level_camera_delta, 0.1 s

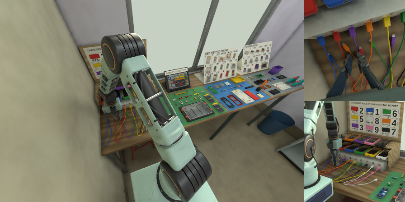R -250 679 459, -2 100 7, 95 0 32, 17. Base. Camera 708, 0 74 68, 100 0 0

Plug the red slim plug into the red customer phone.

R504492502
